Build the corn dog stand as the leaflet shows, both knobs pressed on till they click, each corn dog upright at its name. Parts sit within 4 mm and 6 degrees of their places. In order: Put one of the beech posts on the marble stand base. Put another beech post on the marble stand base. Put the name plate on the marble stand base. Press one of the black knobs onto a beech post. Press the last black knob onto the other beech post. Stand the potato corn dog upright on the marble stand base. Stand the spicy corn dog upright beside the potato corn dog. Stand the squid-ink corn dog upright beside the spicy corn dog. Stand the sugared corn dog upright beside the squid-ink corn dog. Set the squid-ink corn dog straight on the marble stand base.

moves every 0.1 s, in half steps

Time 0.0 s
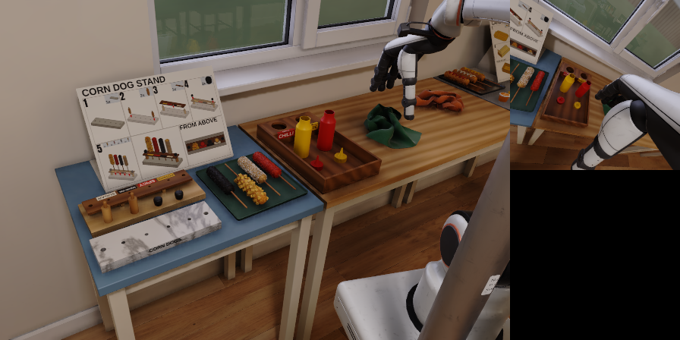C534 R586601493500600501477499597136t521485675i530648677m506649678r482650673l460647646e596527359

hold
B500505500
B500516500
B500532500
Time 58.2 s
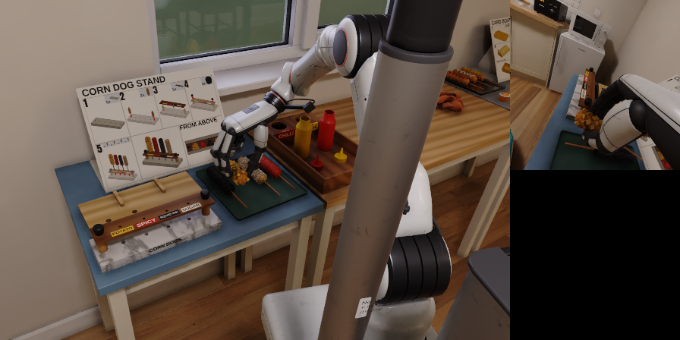C534 R489651480485594468408475471035t523537677i530594678m506594678r486557593l469556585e546550427

R422432451450534512500
R423434450450534512500
R425438451449536511500
R421444449449536511500
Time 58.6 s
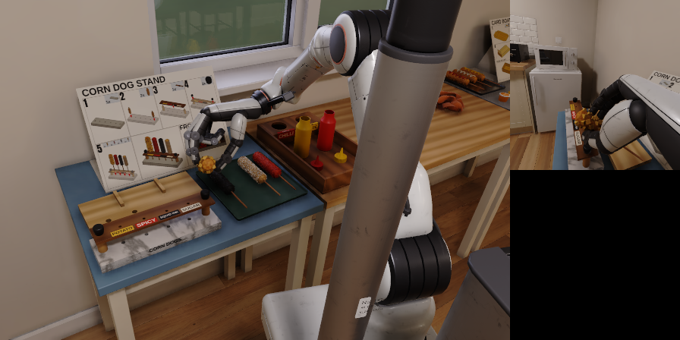C534 R471637468467574442407465507035t523537677i530594678m506594678r486557593l469556585e544547424

R422450447448538512500
R422452444446538511500
R423458443446538511500
R421464441449540511500
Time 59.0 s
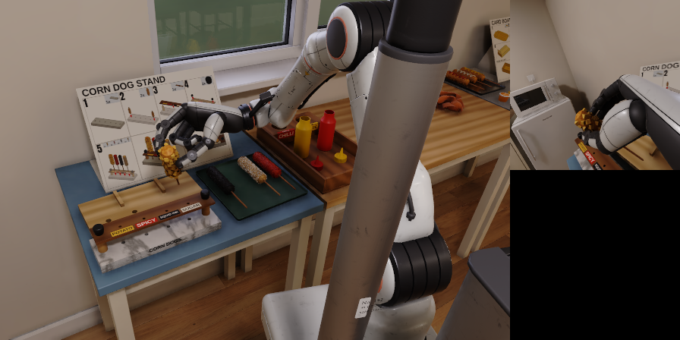C534 R451625456445544430417469546035t523537677i530594678m506594678r486557593l469556585e541543417

R421468441449540511500
R420470439447540509500
R423474438448538508500
R433478444455534508500
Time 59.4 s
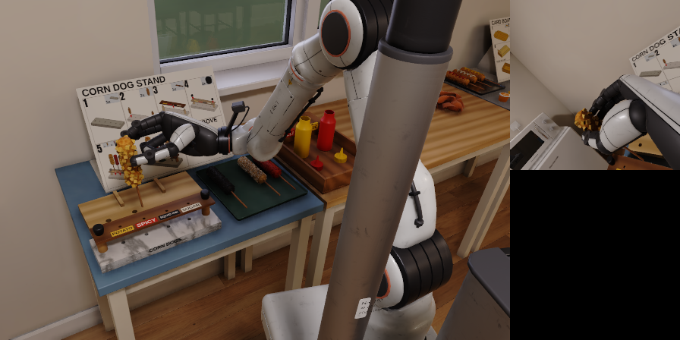C534 R432617443424513437436489576035t523537677i530594678m506594678r486557593l469556585e537537406

R447484453462528507500
R468500468476518504500
R484514483487510502500
R494514494
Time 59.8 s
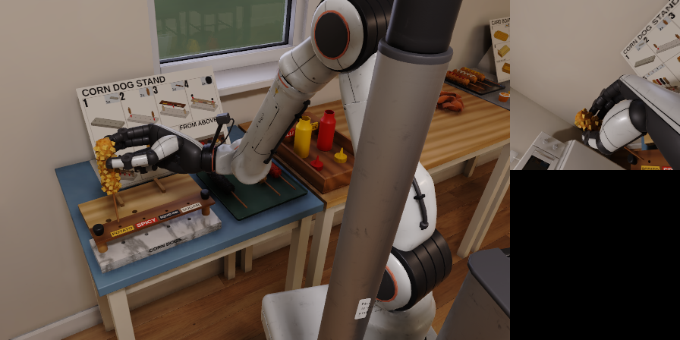C534 R425618438416501445445500584035t523537677i530594678m506594678r486557593l469556585e533536400

R499506497
hold
hold
R503498499500502500500
R503500499
